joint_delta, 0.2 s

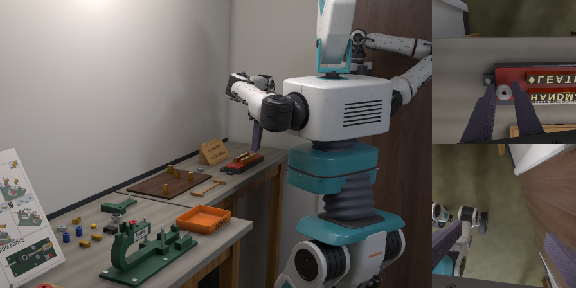R joints 10 115 20 125 -52 98 -140, 280 -340 241, 0 0 -100, 0 -100 0, 128. L joints 97 -13 -101 48 -82 85 -85, 534 -83 56, 7 5 -100, -57 82 0, 25. Torso joints 331. Base. Camera -1238 1365 632, 79 -56 -24, -57 -82 2

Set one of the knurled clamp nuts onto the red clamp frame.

L494499497500497495501475 B500500500
